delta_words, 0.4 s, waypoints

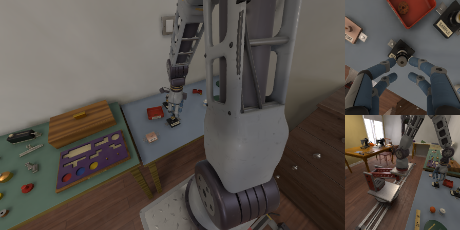R 19 458 483, 0 100 0, 35 0 94, 25, tips 18 -20 147, 18 21 147, -18 20 146, -18 -19 146. Base. Head -31 45. Camera 549, 0 71 71, 100 0 0

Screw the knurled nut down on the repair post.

R left 3 away 16 ccw 54t500500501i500500500m500501500r500499500 B500500500 E500499
